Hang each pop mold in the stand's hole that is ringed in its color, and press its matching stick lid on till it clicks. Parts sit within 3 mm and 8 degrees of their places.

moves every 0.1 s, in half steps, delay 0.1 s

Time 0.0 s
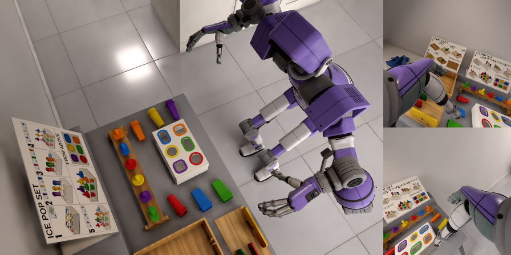C564 R514723431468568434409497541096t515488623i521606624m504606625r487607622e564694527 L562730311429564530547510588096t515512623i521394624m504394625r487393622e647767313

hold
R500496500 L500494500
R502482501e507482500 L502482501e512478501
R502466501e512462501 L502468501e519460504
R502456501499500502500e513452499 L502456501499500502500e521446502
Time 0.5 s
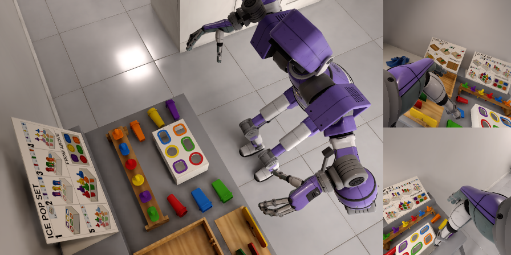C564 R514718432468568434409497541096t515488623i521606624m504606625r487607622e565690527 L562725311429564530547510588096t515512623i521394624m504394625r487393622e649762313

R502448501e516450499 L500446500e522436500
R500446500e514452497 L500446500e519434501
R500454500e509456497 L500454500e513446502
R500460500e508456498 L500460500e508456503
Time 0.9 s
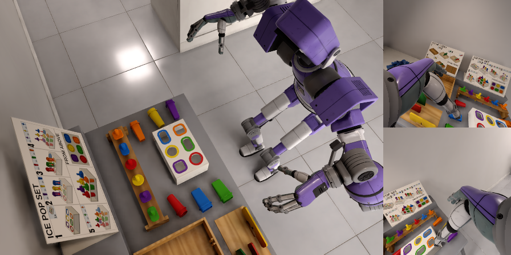C564 R515707432468567433409497541096t515488623i521606624m504606625r487607622e568679527 L562714311429564530547511588096t515512623i521394624m504394625r487393622e653748313

R500460500e508454498 L500460500e508456503
R500462500e508454498 L500460500e511454502
R500460500e508454498 L501460498e512452503
R498466499e507454497 L498466499e509458504
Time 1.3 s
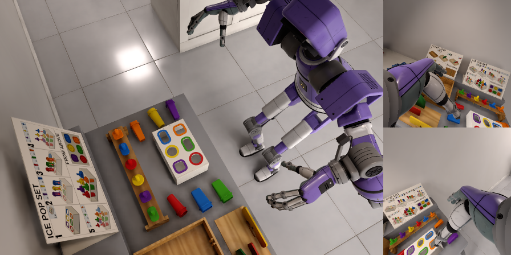C564 R515698432468567433409497541096t515488623i521606624m504606625r487607622e570669526 L563705311429563530547511588096t515512623i521394624m504394625r487393622e655737314

R498478499e502454497 L498478499e505470506
R498494499501500498500 L498494499501500498500e507486505
R498502499 L498502499
hold
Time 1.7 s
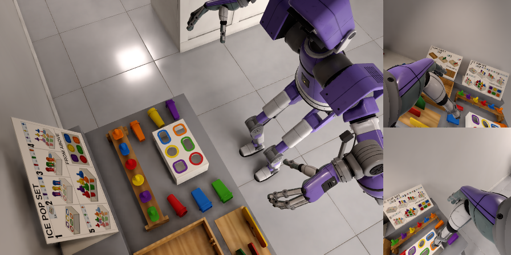C564 R514696431469568434409498541096t515488623i521606624m504606625r487607622e570663526 L562703311430564531547509588096t515512623i521394624m504394625r487393622e656734315

L502496501
hold
B501500500
B508503501
